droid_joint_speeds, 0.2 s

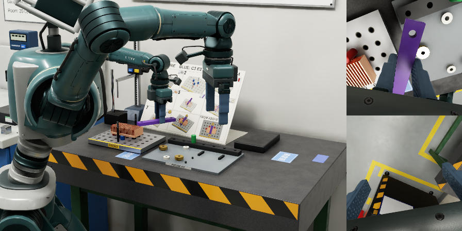R joints -20 135 31 102 -49 85 -150, 411 -304 322, 0 0 -100, 0 100 0, 110. L joints 114 79 -120 115 -88 82 52, 381 373 115, 0 -1 -100, 29 -96 1, 23. Torso joints 362. Base. Camera 88 -1490 659, 17 95 -27, 98 -18 0

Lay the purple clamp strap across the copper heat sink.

[0.00, 0.00, 0.00, 0.00, 0.00, 0.00, 0.00, 0.00, 0.20, 0.84, 0.18, 0.32, -0.18, 0.53, 0.55, 1.00, 0.000, 0.000, 0.000, 0.00]
